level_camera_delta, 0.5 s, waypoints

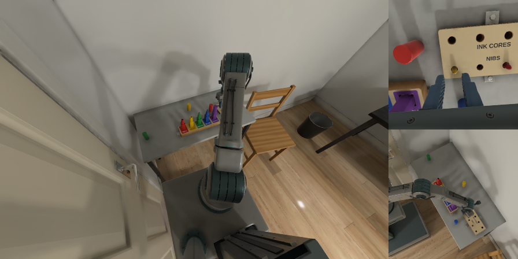R 207 702 700, 0 100 -1, 92 0 39, 26. Base. Head -19 55. Camera 775, 0 82 57, 100 0 0

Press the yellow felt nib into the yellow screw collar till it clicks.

R502540501500500500500 B500500500
